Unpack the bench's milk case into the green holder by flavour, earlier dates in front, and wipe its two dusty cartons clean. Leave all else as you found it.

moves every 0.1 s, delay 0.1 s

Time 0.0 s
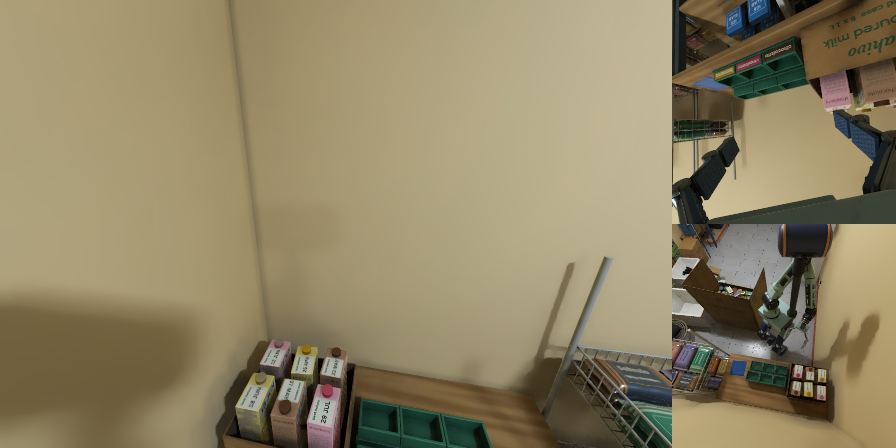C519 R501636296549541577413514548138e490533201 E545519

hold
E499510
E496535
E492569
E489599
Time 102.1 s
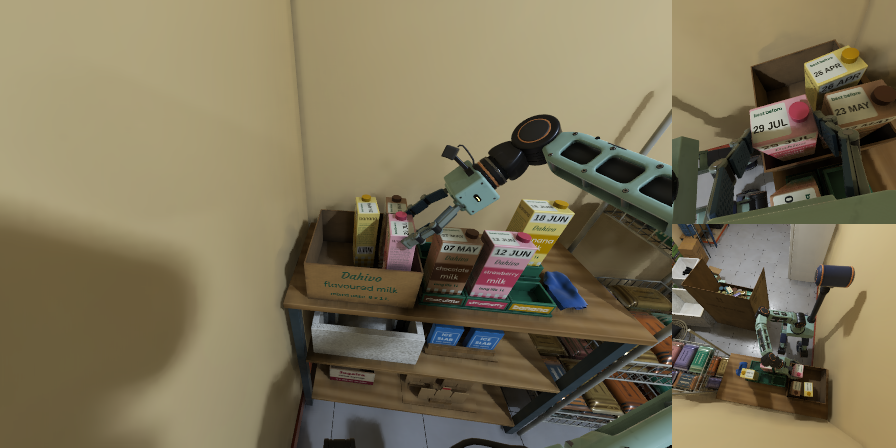C536 R540577361433574508512501599088e607548272 E504535

R501440500
R500441499501501501500
R500444499501505501500
R501444499501510501500
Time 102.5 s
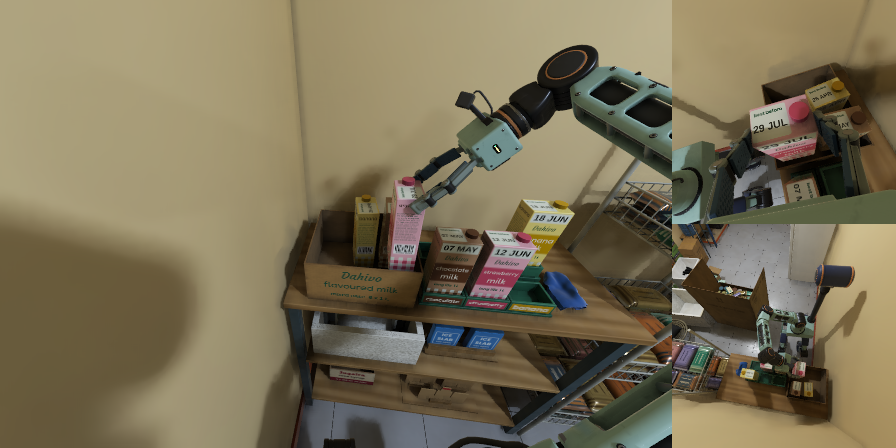C536 R541556361433574509514501599088e600539274 E504535

R502442498502514501500
R503443497502516501500
R506446497501516501500
R511451498501516501500
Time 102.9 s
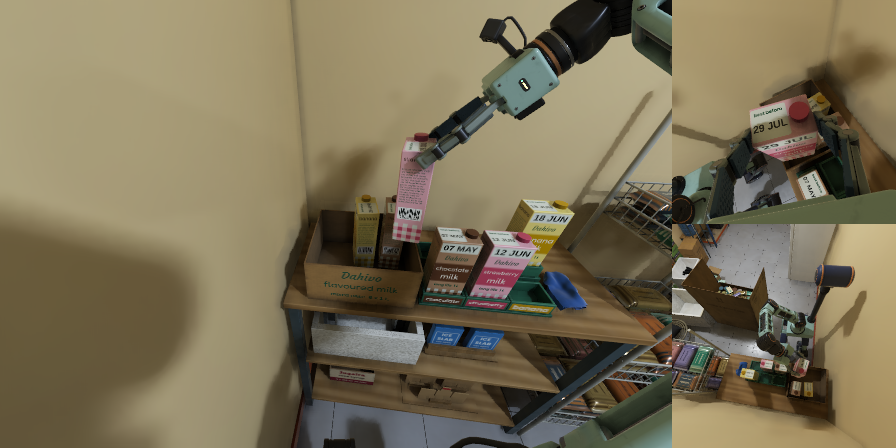C536 R542533360437574524536500593088e591528269 E504535

R520459501501517502500
R529469504502517501500
R537478510502518501500
R540483513501518501500
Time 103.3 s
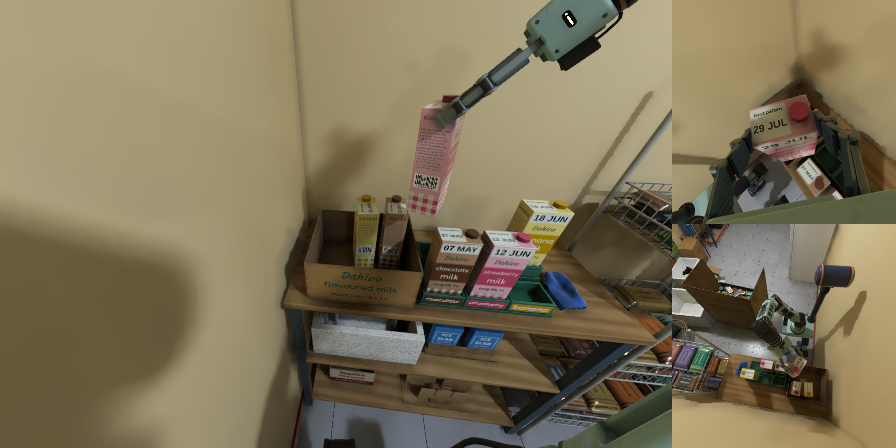C536 R555519363446573542561500579088e585523265 E504535

R541487514501518501500
R540491514501519500500
R540495513501519500500
R540499513501519500500
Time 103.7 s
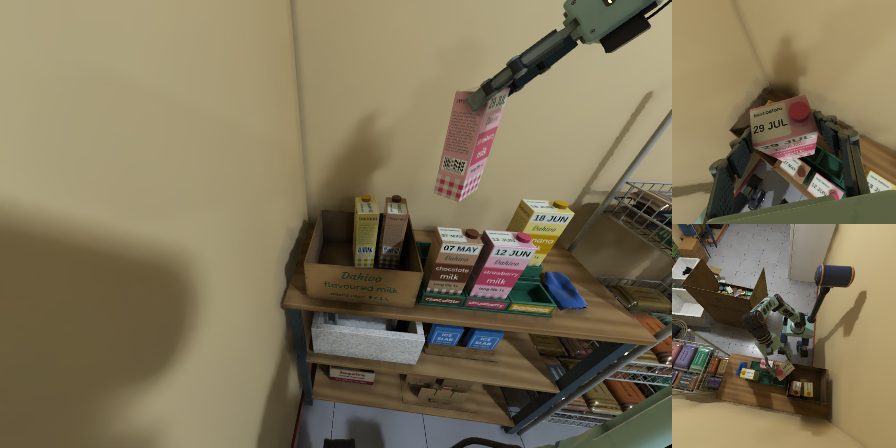C536 R570517369458573554579500562088e583522266 E504535

R539506512501518500500
R539512509501518500500
R536522505501518500500
R531530501501518500500
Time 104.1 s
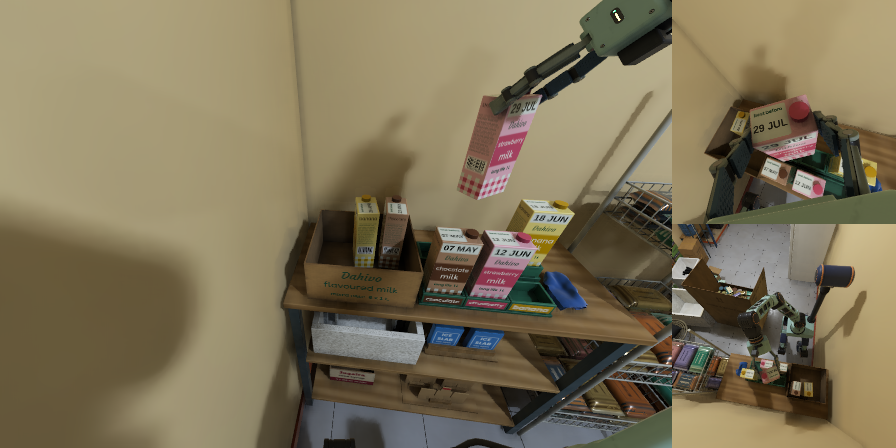C536 R586523374474573564592500538088e584521259 E504535

R524537498500518500500
R520542496500519500500e491494467
R514546496500518500500
R510548495500516501500
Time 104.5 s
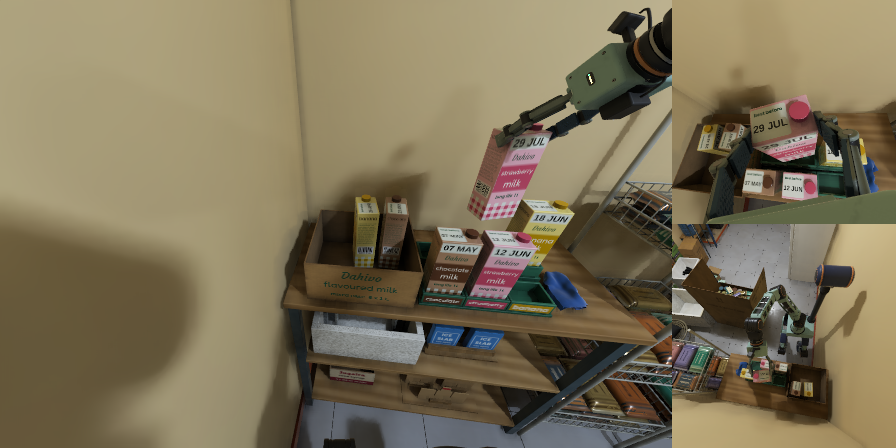C536 R596544374495572569600500508088e580519245 E504535

R506549495499515501500
R503547495499513500500
R501537496499508499500
R500526497499504500500
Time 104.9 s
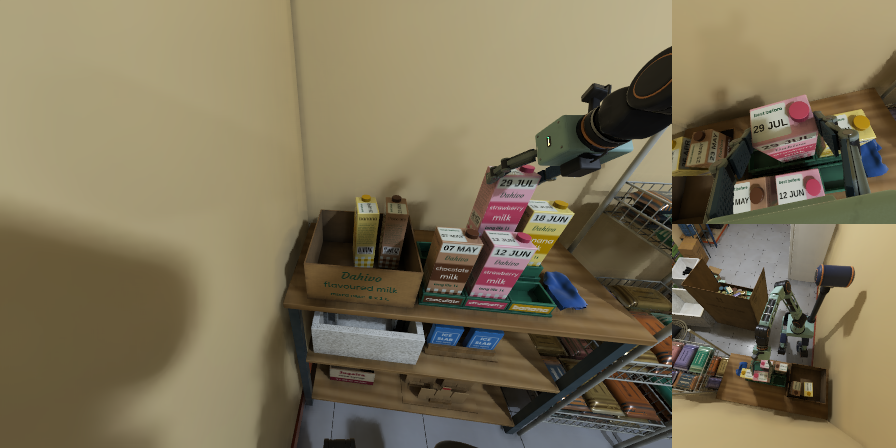C536 R598562373506572569600500492088e572515239 E504535

R499513498500502500500
hold
hold
hold
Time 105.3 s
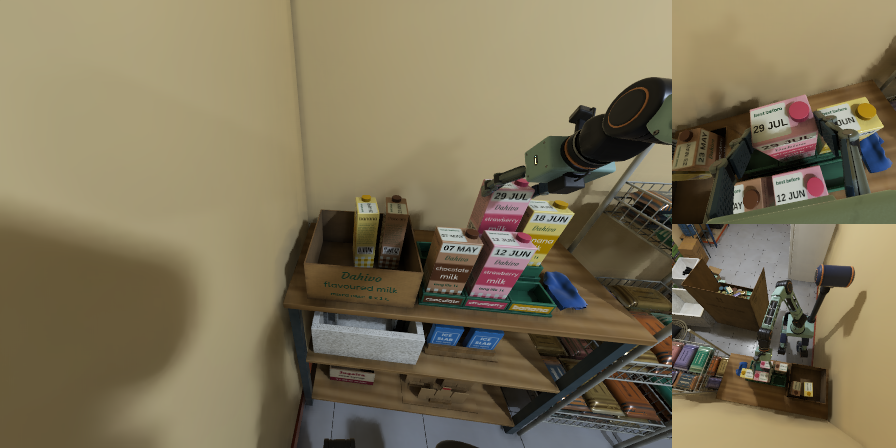C536 R598566373507573568599500490088e571515240 E504535

R500497499
R500497499501500500500
R499498498502500500500
R498499497504500500500
R497501496504500500500
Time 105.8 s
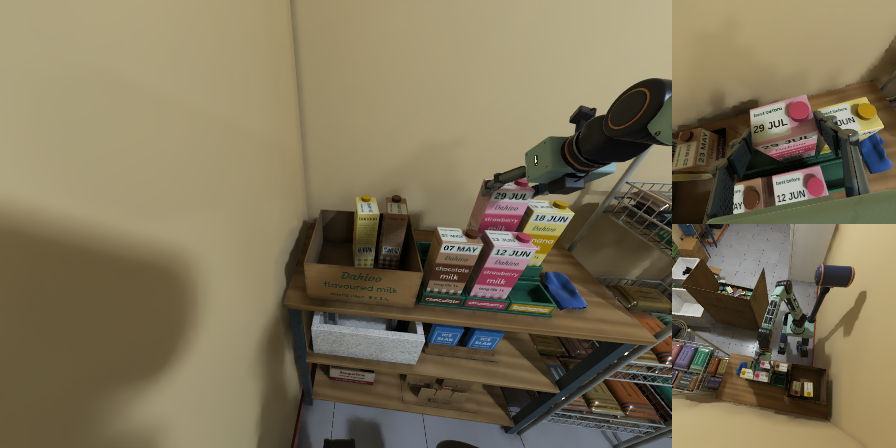C536 R597567373507571570599500490088e571515238 E504535

R497501496503500501500
R498501498
R500502499
R500503499
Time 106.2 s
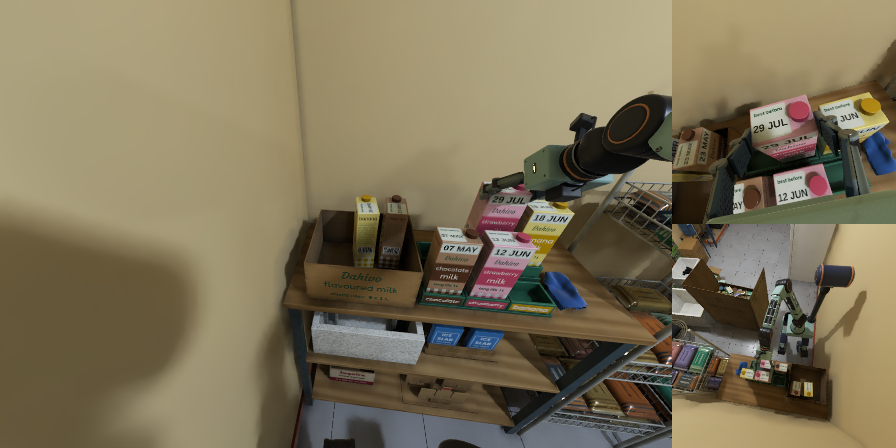C536 R597569372506570571599501490088e572516236 E504535

R499503499
R500502498
R500503499
R500503499
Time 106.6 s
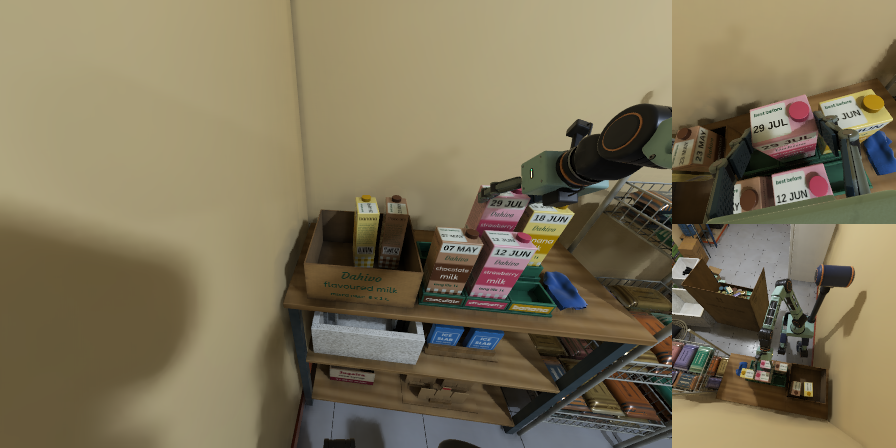C536 R597572372507570571599501490088e572516237 E504535

R499503499
R499502498
R500502499
R500503499
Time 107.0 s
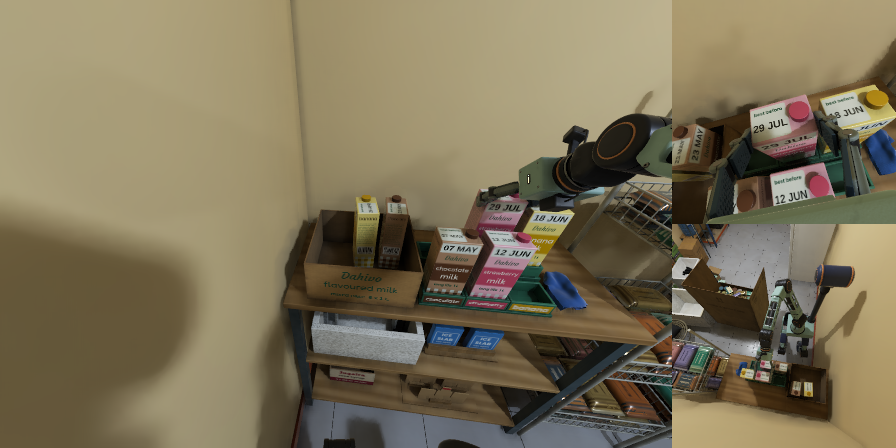C536 R597574372507570571599501490088e572516237 E504535

R499503499
R499503498
R500502499
R500502499
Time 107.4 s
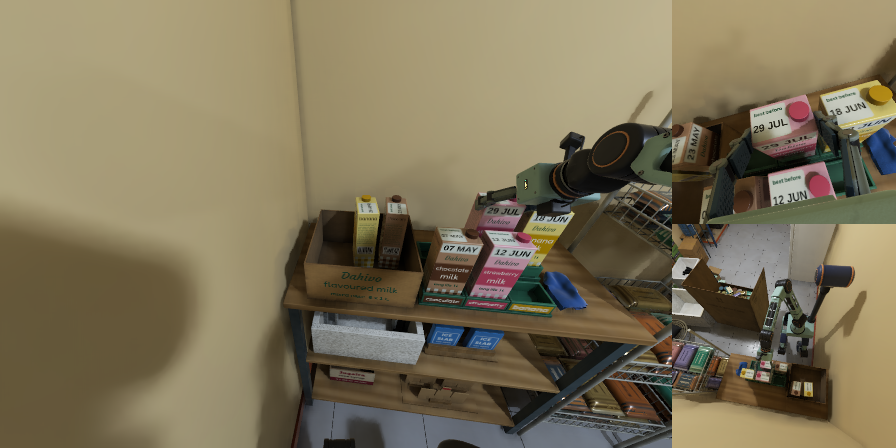C536 R597577372507570571599501490088e573516237 E504535

R499502499
R500503498
R500503499
R500502499
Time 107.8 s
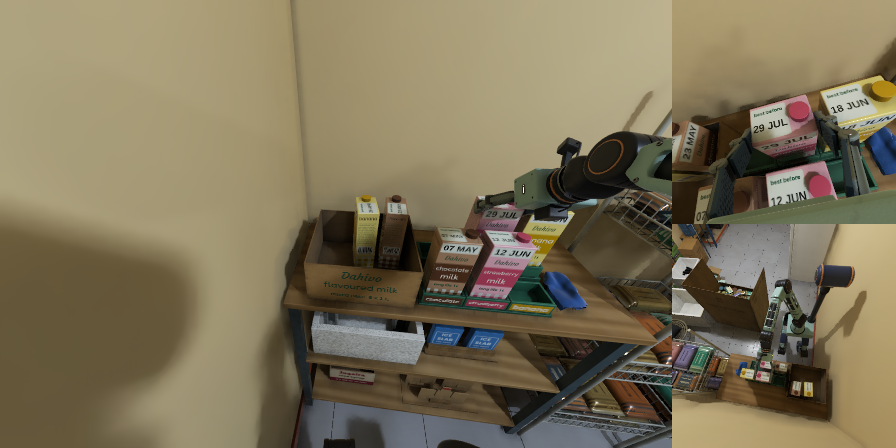C536 R597579372507570571599501490088e573516237 E504535

hold
hold
hold
R500499499501500500500
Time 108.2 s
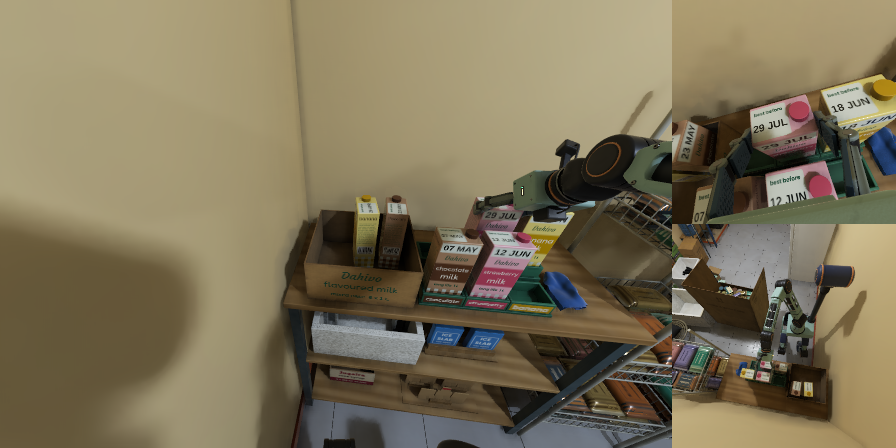C536 R597579372507570572599501490088e573516237 E504535

hold
hold
R499500500500500500514
R499500500500500500507
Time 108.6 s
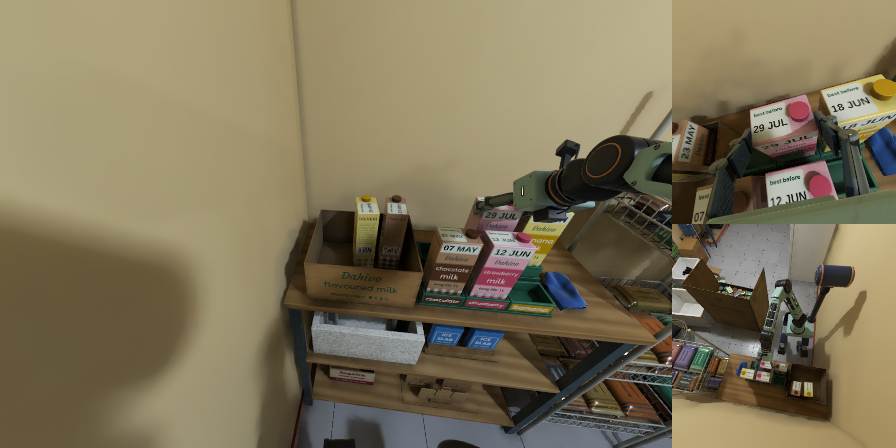C536 R597579372507569572599501490091e573516237 E504535

hold
hold
R500500499
hold
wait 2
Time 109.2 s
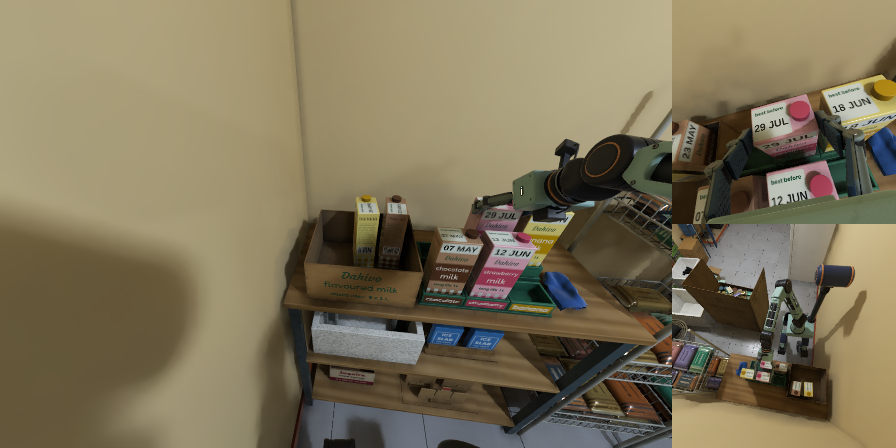C536 R596579372507569572599501490095e573516237 E504535

R501484500
R500468501500499500500
R494460502500493500500
R488459505500487500508
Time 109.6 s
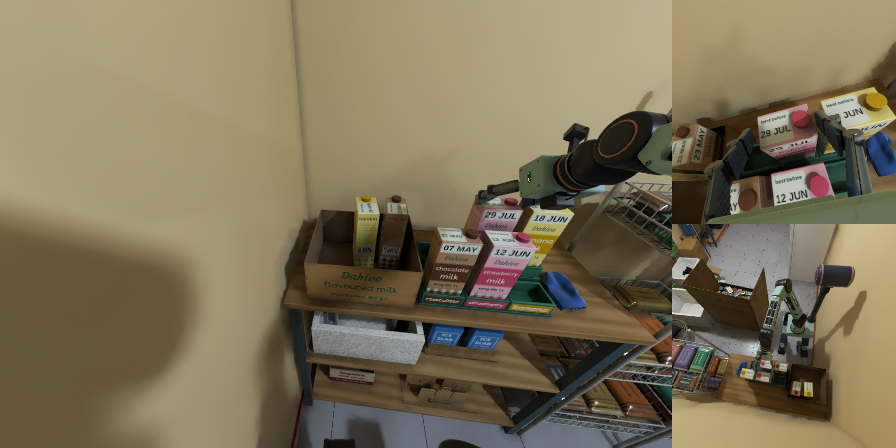C536 R595565373502569572600500497096e574517236 E504535

R481468508500483501500
R474478510500481500500
R473487510500481500500
R472491510500480500500e529517518
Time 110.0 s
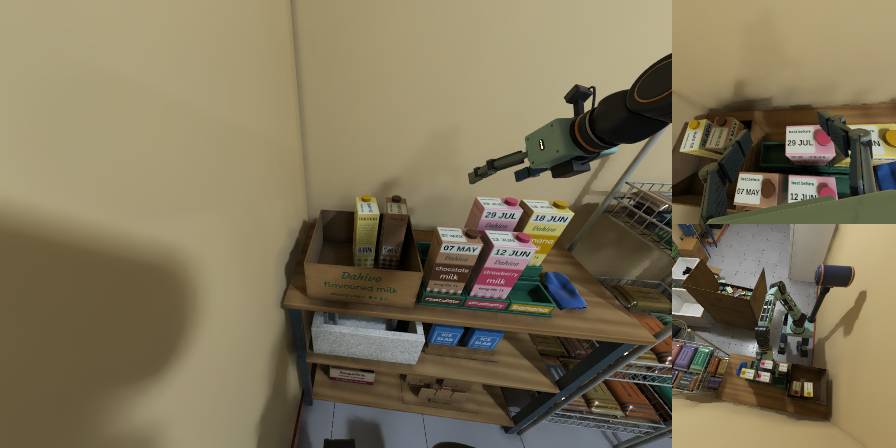C536 R584556376482569570597501525104e585522240 E504535

R474496510500481500500
R474498510500480500500
R474499509500481501500
R475500509500481501500
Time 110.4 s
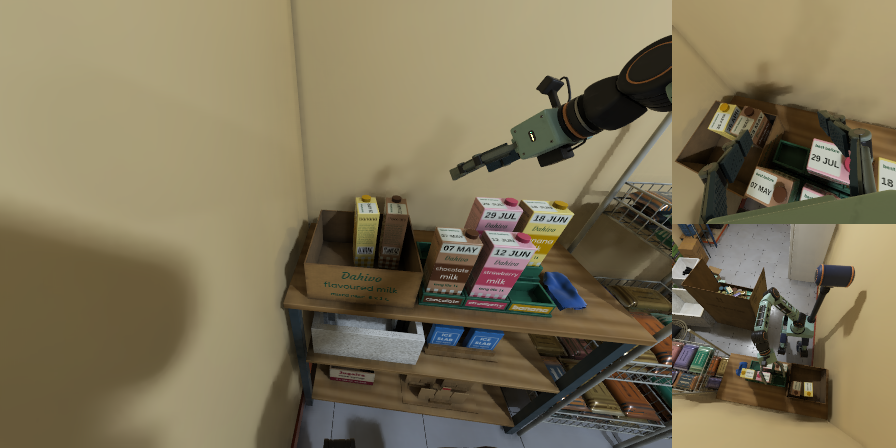C536 R574555379465570563587501549104e595529251 E504535

R475502509501481500500
R475504509501481500500
R476505508500481500500
R477507508500481500500
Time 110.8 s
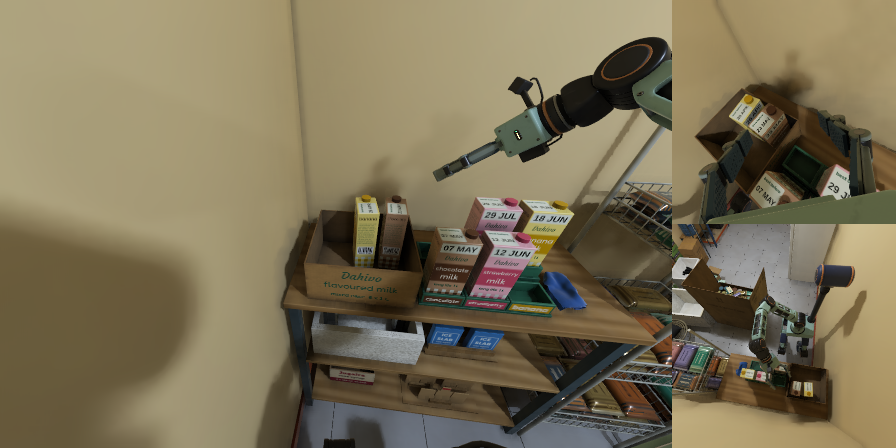C536 R564557383448569550570500572104e600536264 E504535

R477507508500481500500
R476508508500481500500
R475510508500480500500
R476511508500481500500
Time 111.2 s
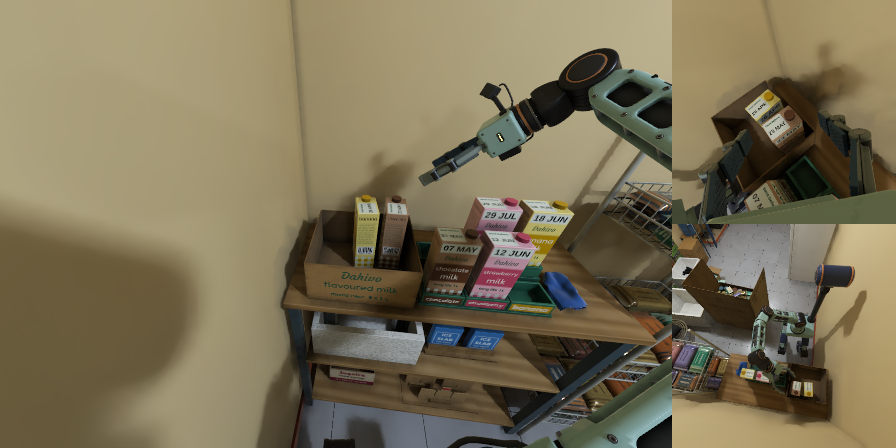C536 R554560386436569533546500589104e601543281 E504535

R476513508500481500500
R475514508500481500500
R473516508500481500500
R472519507500482500500
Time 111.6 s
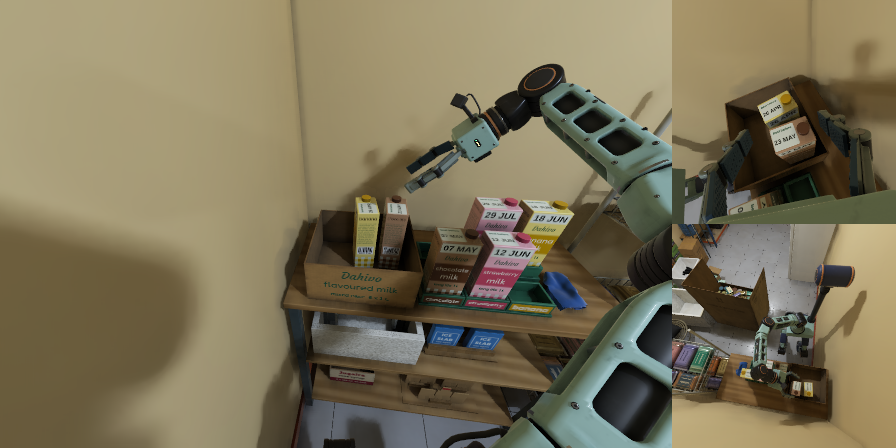C536 R543566389429569513518500598104e597550298 E504535

R472522505500483499500
R476523504500486499500
R486515502500492500500
hold
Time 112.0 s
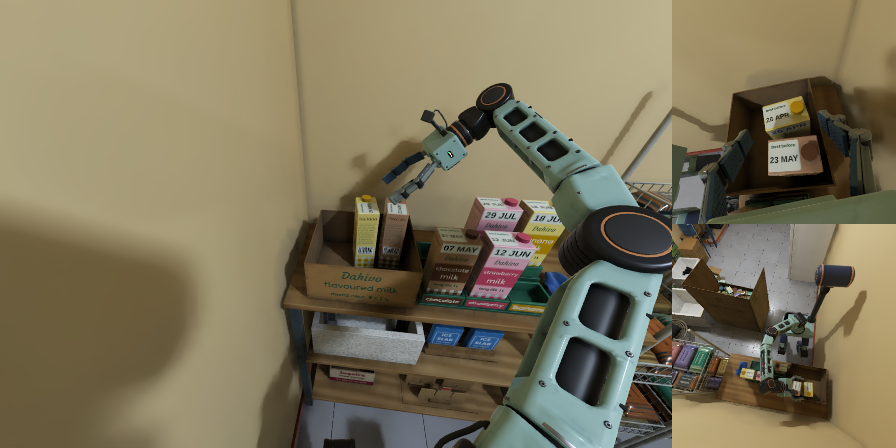C536 R534575391428569498498500600104e591556309 E504535

hold
hold
hold
hold
R492510501
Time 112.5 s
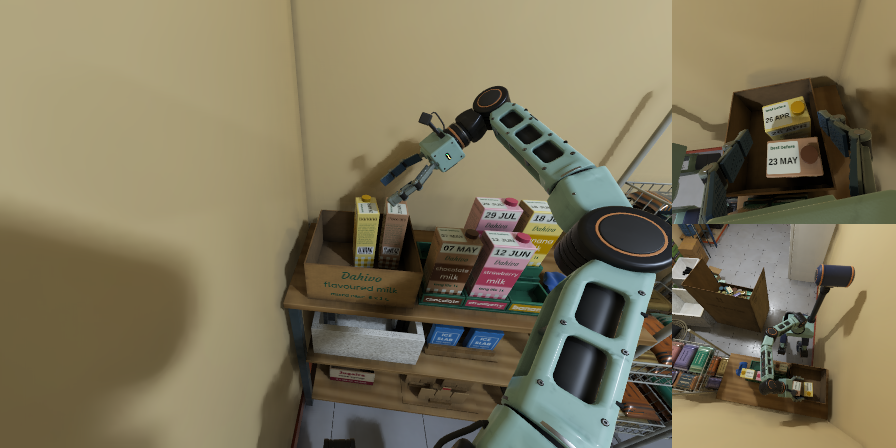C536 R534575391428569499498500600104e591556309 E504535

R484520501500499500500
R479527501
R478528500
R482525499
